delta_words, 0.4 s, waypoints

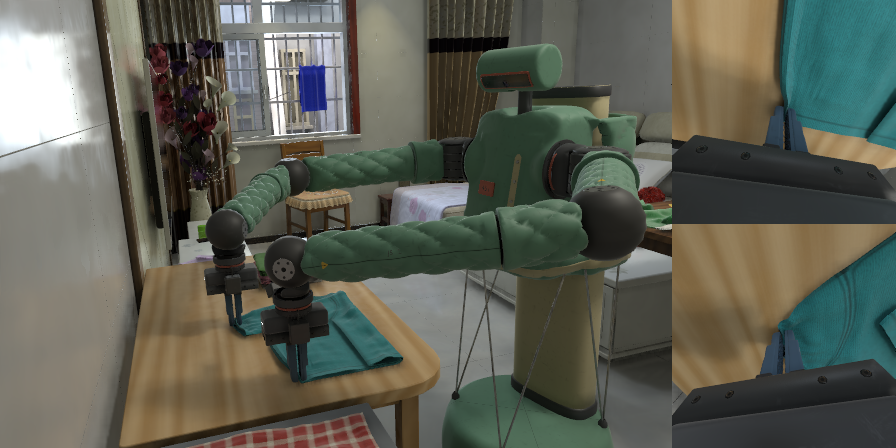R -248 478 1093, 0 100 0, 96 0 29, 5. L -89 478 846, 0 100 0, 96 0 29, 4. Camera 493, -1 24 97, 100 5 0

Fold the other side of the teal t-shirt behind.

R right 4 down 3 away 1 tipaway 0 close 5 L right 3 down 3 away 1 tipaway 0 open 2
